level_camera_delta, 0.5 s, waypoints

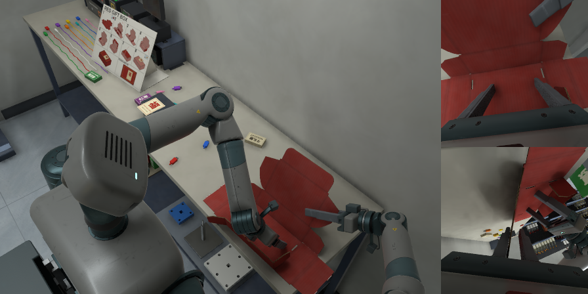R 309 1038 693, -75 44 50, -67 -46 -59, 24. L 179 1129 662, 39 85 34, 66 0 -75, 110. Base. Camera 1988, 1 73 69, 100 -1 0

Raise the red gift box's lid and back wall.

R506507505498501501499 L498513500499498502501 B500500501
